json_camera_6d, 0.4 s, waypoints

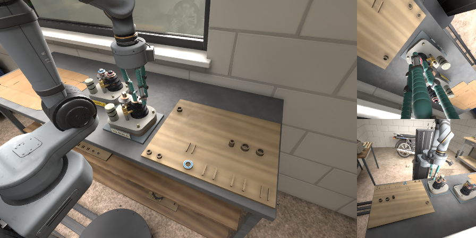R -136 -79 641, 5 71 70, -52 62 -60, 33. Base. Camera 557, -4 -71 -70
{"arm": {"position": [-0.136, -0.079, 0.641], "rotation": [0.855, 0.332, -0.399, -0.516, 0.616, -0.595], "gripper": 0.033}, "base": [0.000, 0.000, 0.000]}

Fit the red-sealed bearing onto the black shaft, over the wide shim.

{"arm": {"position": [-0.171, -0.114, 0.664], "rotation": [0.864, 0.324, -0.385, -0.502, 0.616, -0.607], "gripper": 0.024}, "base": [0.000, 0.000, 0.000]}
